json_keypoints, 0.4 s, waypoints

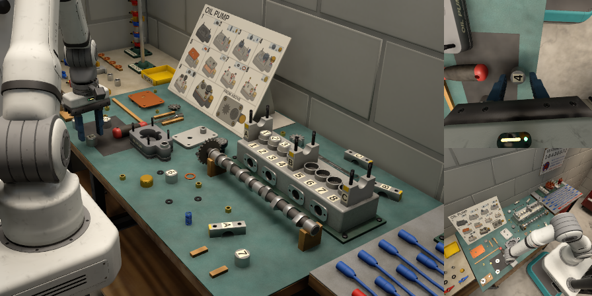R 311 406 35, 0 -1 -100, -99 -13 0, 44. Base. Camera -135 -857 709, 50 72 -48, 83 -56 1
{"arm": {"points": [310.5, 406.9, 154.8, 342.1, 410.1, 34.8, 278.9, 402.0, 34.9]}, "base": [0.0, 0.0, 0.000]}

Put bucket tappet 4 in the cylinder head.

{"arm": {"points": [310.5, 407.2, 147.8, 330.9, 408.8, 27.8, 289.9, 403.5, 27.8]}, "base": [0.1, 0.0, 0.000]}
